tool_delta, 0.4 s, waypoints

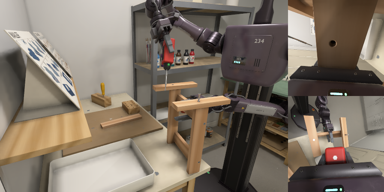R 104 76 706, 31 85 -42, 18 -49 -85, 42. L 144 315 633, -94 1 -34, 2 100 0, 59. Base. Camera 574, 0 36 93, 100 1 0

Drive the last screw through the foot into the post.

R545584498514504538490 L503509499499501503490 B500500500
